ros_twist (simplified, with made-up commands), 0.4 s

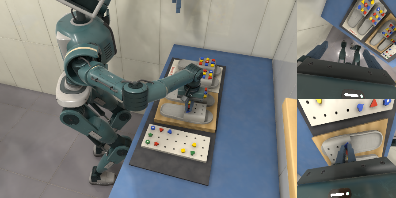R 486 -294 104, 0 1 -100, -94 33 0, 9. L 485 168 383, 0 0 -100, 0 -100 0, 110. Base. Camera 242 -1096 971, 5 71 -70, 100 -9 -1

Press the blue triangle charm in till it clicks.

right_twist: {linear: {x: -0.002, y: 0.000, z: -0.007}, angular: {x: 0.00, y: 0.00, z: 0.00}}
right_gripper: {position: 0.000}
left_twist: {linear: {x: 0.000, y: 0.000, z: 0.000}, angular: {x: 0.00, y: 0.00, z: 0.00}}
left_gripper: {position: 0.110}
cmd_vel: {linear: {x: 0.000, y: 0.000}, angular: {z: 0.000}}
